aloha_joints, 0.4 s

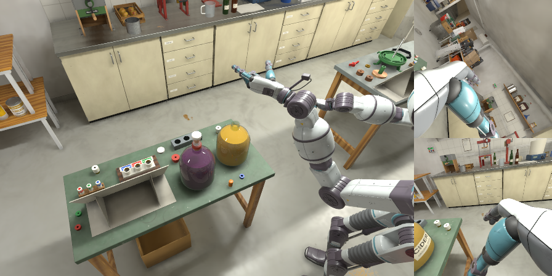R joints -21 41 18 135 15 -58 89, 481 -424 214, 51 36 -78, 60 -80 2, 119, tips 21 -14 152, 30 130 154, 6 130 155. L joints 37 -21 -18 118 -11 -53 89, 725 -124 639, 60 -79 11, -79 -61 -1, 85, tips 21 14 152, 21 -129 153, 8 -54 93. Torso joints 549. Base. Camera 550 774 1185, 25 -63 -74, -92 -39 1
[0.644, -0.366, -0.309, 2.065, -0.193, -0.923, 1.555, 0.72, 0.021, 0.014, 0.152, 0.021, -0.129, 0.153, 0.008, -0.054, 0.093, -0.360, 0.709, 0.306, 2.354, 0.267, -1.012, 1.558, 1.00, 0.021, -0.014, 0.152, 0.030, 0.130, 0.154, 0.006, 0.130, 0.155, 0.549, 0.000, 0.000, 0.000]

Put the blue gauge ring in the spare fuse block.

[0.644, -0.366, -0.308, 2.065, -0.193, -0.922, 1.555, 0.72, 0.021, 0.013, 0.152, 0.021, -0.129, 0.153, 0.009, -0.054, 0.094, -0.363, 0.693, 0.309, 2.354, 0.259, -1.003, 1.590, 1.00, 0.021, -0.014, 0.152, 0.030, 0.130, 0.154, 0.006, 0.130, 0.155, 0.549, 0.000, 0.000, 0.000]
